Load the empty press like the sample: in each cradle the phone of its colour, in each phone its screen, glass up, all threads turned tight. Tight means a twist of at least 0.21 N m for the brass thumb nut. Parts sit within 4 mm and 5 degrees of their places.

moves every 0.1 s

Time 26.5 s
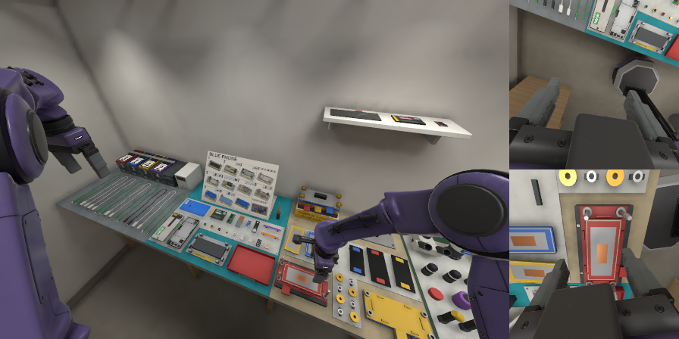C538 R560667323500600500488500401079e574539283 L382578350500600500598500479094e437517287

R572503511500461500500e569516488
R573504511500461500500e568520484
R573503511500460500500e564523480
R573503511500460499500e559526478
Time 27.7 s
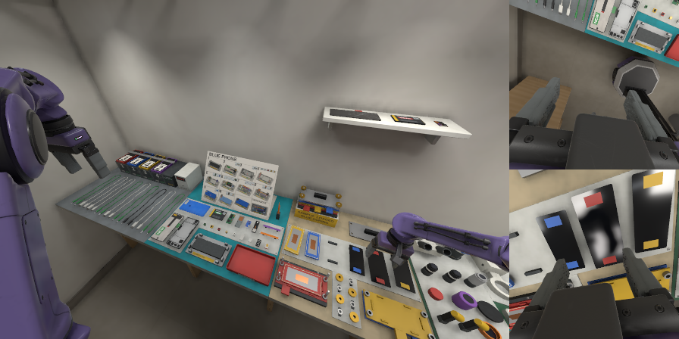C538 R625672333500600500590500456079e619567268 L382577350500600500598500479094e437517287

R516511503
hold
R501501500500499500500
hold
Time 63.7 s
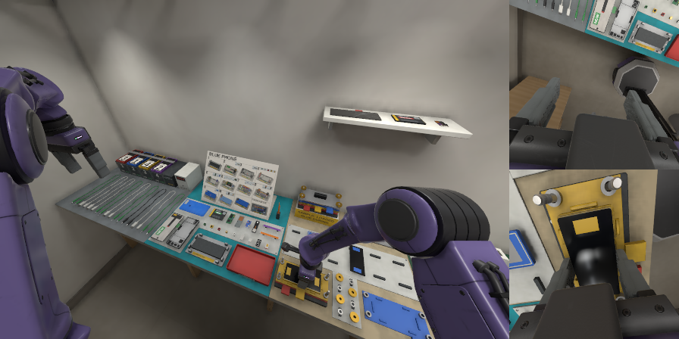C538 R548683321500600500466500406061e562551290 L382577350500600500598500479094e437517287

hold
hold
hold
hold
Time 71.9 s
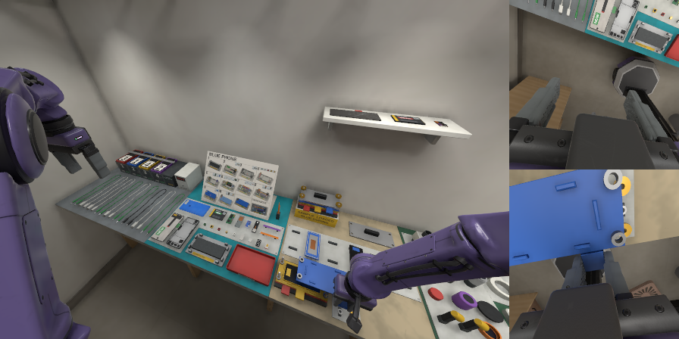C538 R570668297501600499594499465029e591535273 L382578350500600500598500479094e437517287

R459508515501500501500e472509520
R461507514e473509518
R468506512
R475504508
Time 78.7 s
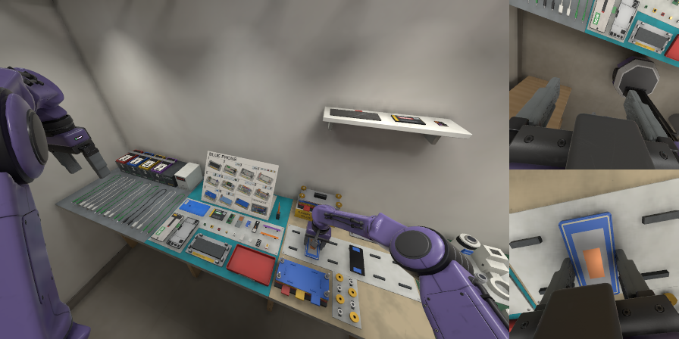C538 R569689357500600500594500465060e585583292 L382577350500600500598500479094e437517287

hold
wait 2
R500493499
R500485499
R500470499e510477497
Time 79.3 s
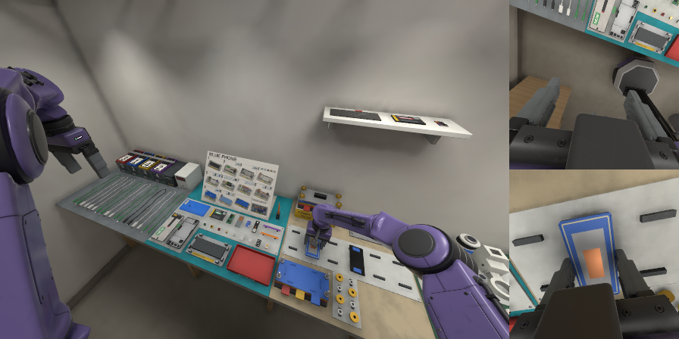C538 R569687357500600500594500465060e585581292 L382578350500600500598500479094e437517286

R499458498500503500500
R496453494500511500500
R493457489500521500500
R488470482499532500500
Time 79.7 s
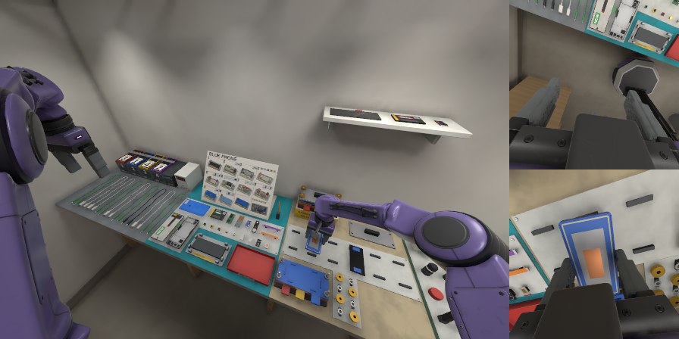C538 R568673355500600501588500453060e588569291 L382577350500600500598500479094e437517287

R485484477499540500500
R483493475499545500500e487472498
R483498474500547500500e484474498
R483499474500548500500e481475498
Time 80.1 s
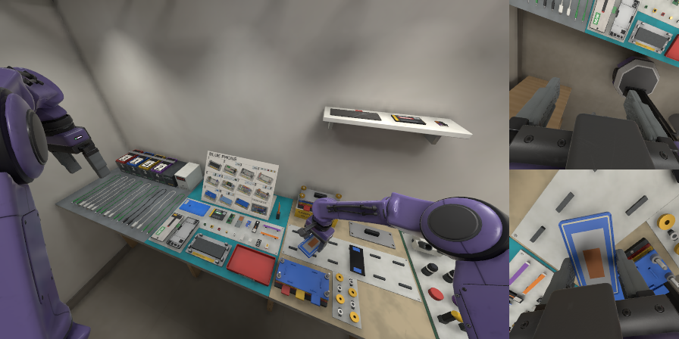C538 R562670347500600500555500417060e584559289 L382577350500600500598500479094e437517287

R483500473500548500500e476475498
R482499473500549500500e473476498
R482499473500548500500
R483499475500546500500
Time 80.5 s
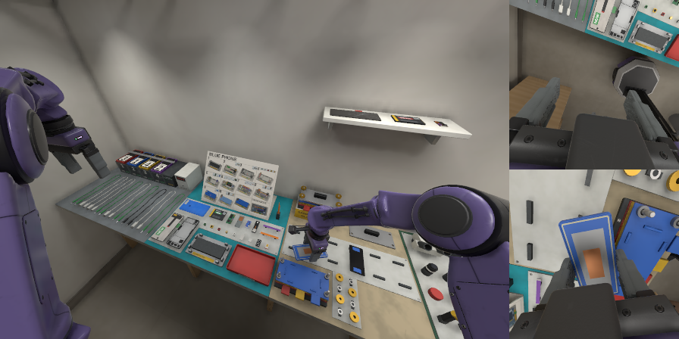C538 R557670340500600500510500401060e576551289 L382578350500600500598500479094e437517287

R485500477500542500500
R489500482500533500500
R492500487500523500500
hold
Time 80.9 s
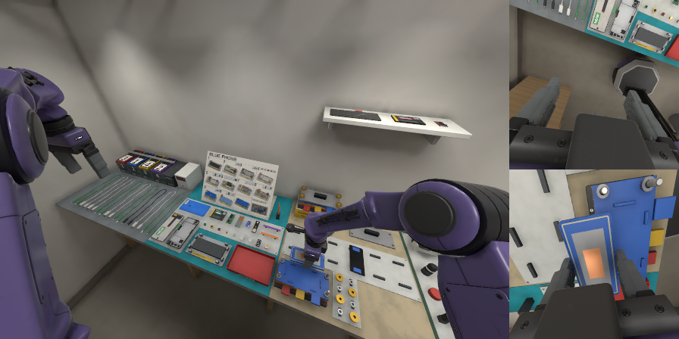C538 R553671333501600501468501405060e568546288 L382578350500600500598500479094e437517287

hold
hold
hold
R498500494
R496501488500501500500
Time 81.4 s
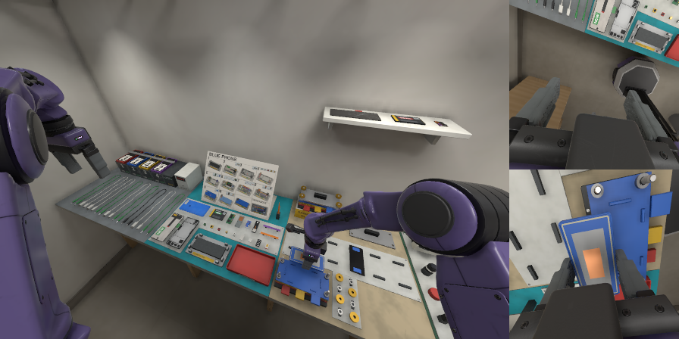C538 R553671332501600500466500406060e567546287 L382578350500600500598500479094e437517287

R491504476
R488508469
R488518470499500500500
R491526478
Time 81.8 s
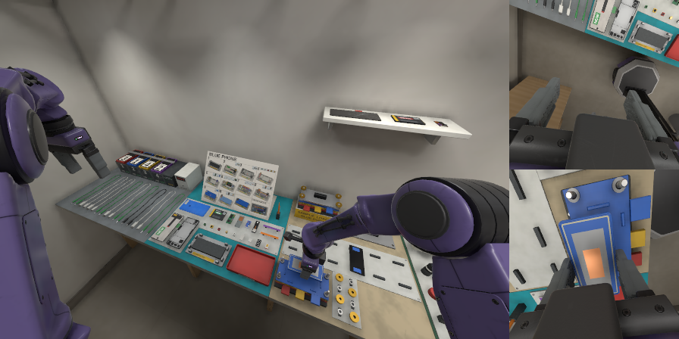C538 R549673324501600500465501406060e562544287 L382578350500600500598500479094e437517287

R495528487
R498524494e497518508
R500515498
R500508499501500500510
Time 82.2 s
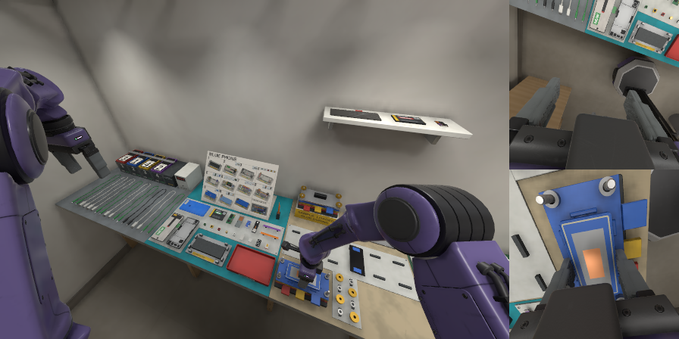C538 R548681321501600499465500406060e560549289 L382578350500600500598500479094e437517286

R500502500501500500507
hold
hold
R500500500
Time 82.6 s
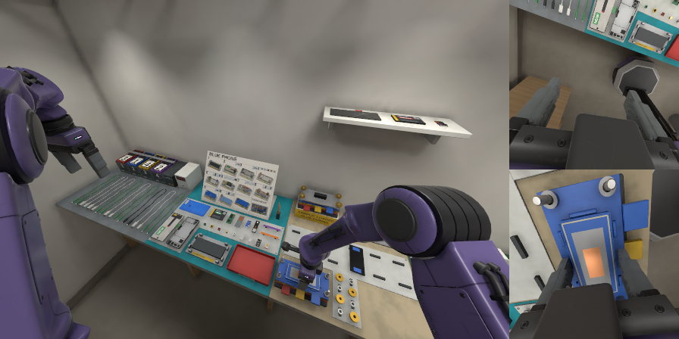C538 R548682321501600500465500406067e560550290 L382577350500600500598500479094e437517287

hold
hold
hold
R500493500
R500485500
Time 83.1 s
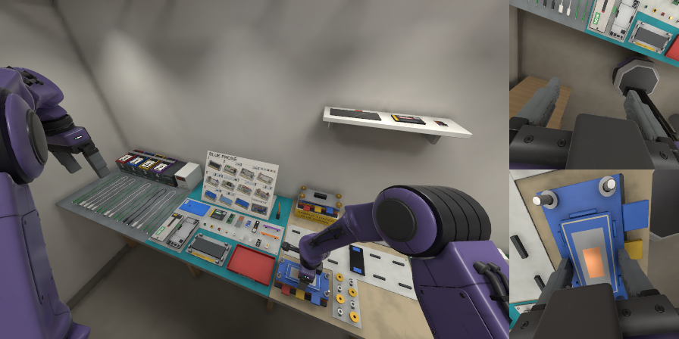C538 R548681321501600500465500406067e560549289 L382577350500600500598500479094e437517287

R501470500
R503460501499498500500
R515461504499490500500
R529472509499479500500
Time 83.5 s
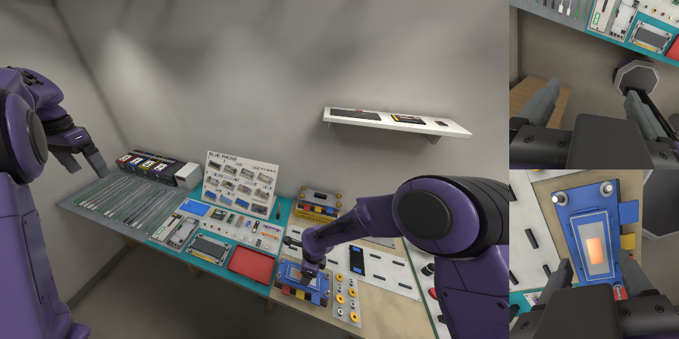C538 R549671321501600500468500405067e563541285 L382577350500600500598500479094e437517287

R546486514500467500500e554498494
R559496518500458500500
R568502520500453500500
R571504521500451500500
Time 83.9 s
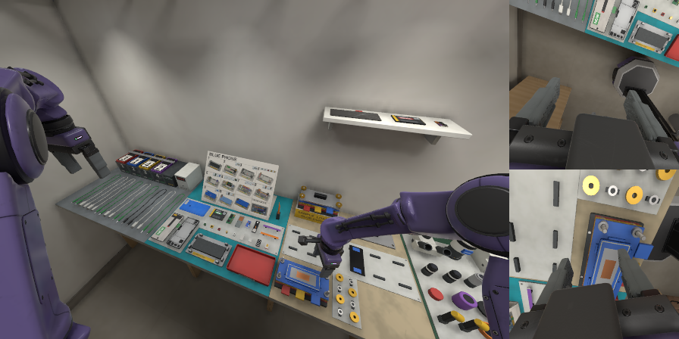C538 R566667326500600500509500400067e582542283 L382578350500600500598500479094e437517287

R572505521500451500500
R571504521500450500500
R572504521500450499500e555536482
R571505521500451499500
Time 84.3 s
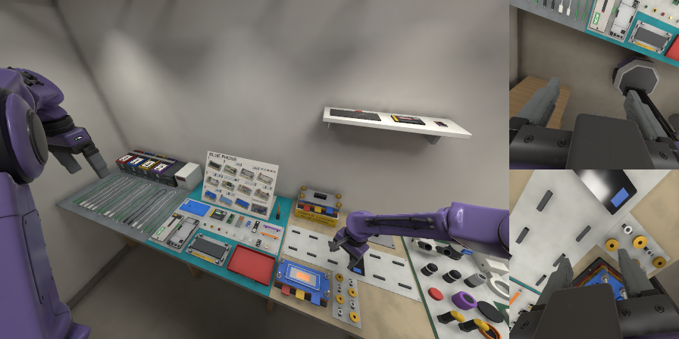C538 R589669334500600500560500420067e602552278 L382578350500600500598500479094e437517287

R567511519500456499500
R559517517500463499500
R545519512500473500500
R530517509500483500500
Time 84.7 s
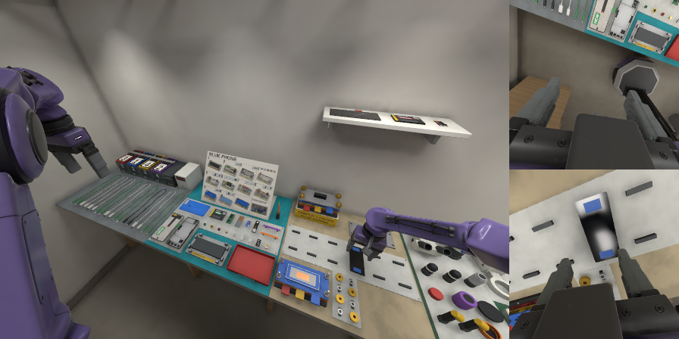C538 R608673339500600499589500454067e612564275 L382577350500600500598500479094e436517287

R516511505501491500500
hold
hold
hold
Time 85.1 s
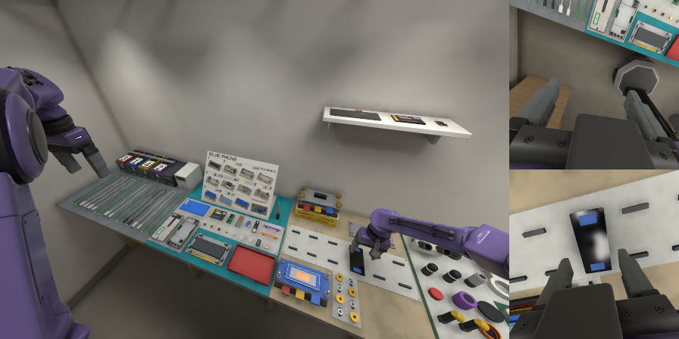C538 R613676340500600500592500461067e613568275 L382577350500600500598500479094e437517287

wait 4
R499500500
hold
hold
hold
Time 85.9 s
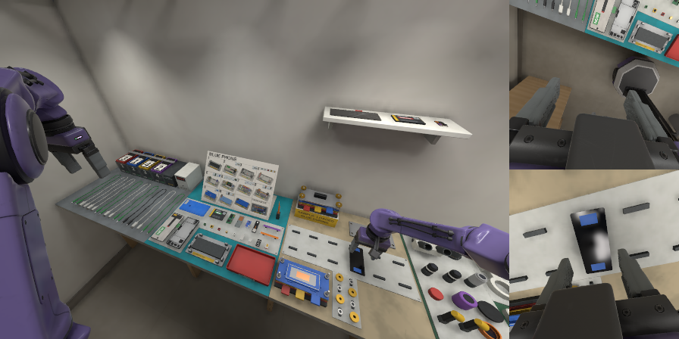C538 R612676341500600500592500461067e613568275 L382577350500600500598500479094e437517287

R500504500
R500509500
R500517500
R500524501
